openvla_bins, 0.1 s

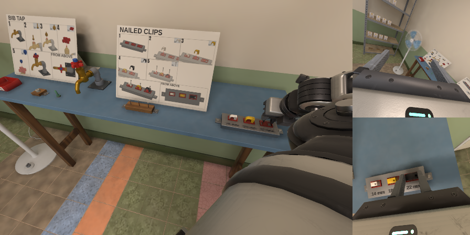R 334 1 534, 12 25 96, 97 17 -17, 33. L -566 133 -126, -71 -44 55, 68 -66 34, 110. Head -40 44. Camera 431, 0 -71 -70

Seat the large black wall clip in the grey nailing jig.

128 130 130 128 129 129 52 128 128 128 128 128 128 255 128 128
